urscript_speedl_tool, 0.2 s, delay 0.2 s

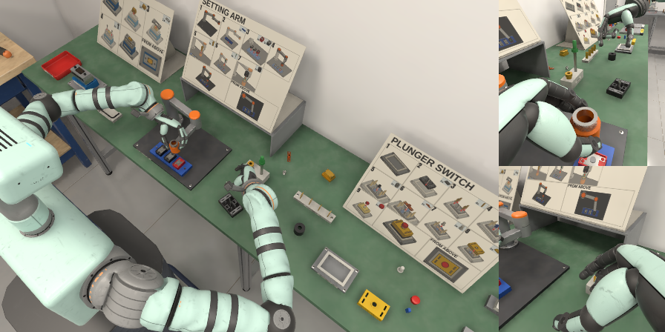R -54 944 555, -63 72 29, 42 0 91, 35, tips 13 7 105, 12 72 106, 5 36 62. L -254 971 691, 6 72 -69, -100 0 -8, 25, tips 11 -21 104, 21 -57 105, 4 -60 105. Base. Camera 1089, 0 85 53, 100 0 0

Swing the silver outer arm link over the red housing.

speedl(in_tool([0.000, -0.002, -0.001, 0.00, 0.00, 0.00]), a=5) # right
rq_move(144) # right
set_thumb([0.000, 0.000, 0.000]) # right
set_index([0.000, 0.000, 0.000]) # right
set_middle([0.000, 0.000, 0.000]) # right
speedl(in_tool([0.003, 0.001, 0.002, 0.00, 0.00, 0.00]), a=5) # left
rq_move(226) # left
set_thumb([0.000, 0.000, 0.000]) # left
set_index([0.000, 0.000, 0.000]) # left
set_middle([0.000, 0.000, 0.000]) # left
set_base([0.000, 0.000, 0.00])
